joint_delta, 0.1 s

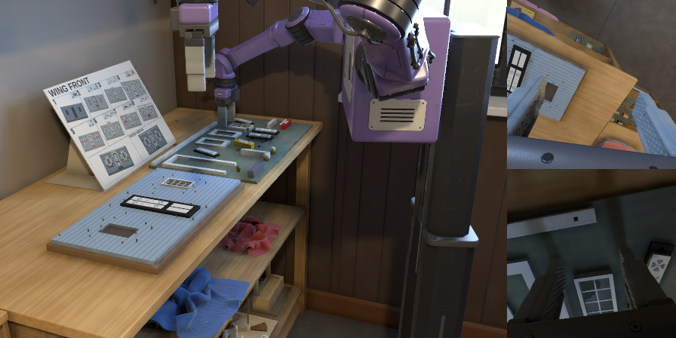R joints 88 62 51 44 100 74 -30, 490 -646 30, 0 0 -100, -28 -96 0, 59. L joints 164 62 41 114 -15 -121 82, 402 301 395, 0 0 -100, 0 100 0, 94. Torso joints 826. Base. Camera 235 1227 600, 8 -93 -37, -100 -8 -1

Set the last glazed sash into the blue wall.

R572530480549450535512500 L501501500501500499501500 B500500500
